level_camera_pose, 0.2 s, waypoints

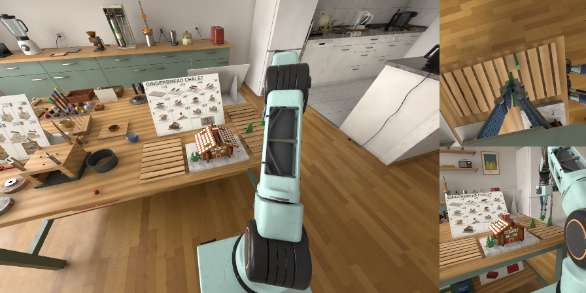R 255 466 681, 0 100 0, 29 1 -96, 7. Base. Camera 1387, 0 72 70, 100 0 0
R564617420500600500529501404007 B500500500

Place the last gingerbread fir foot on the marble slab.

R555614409499600500529500404000
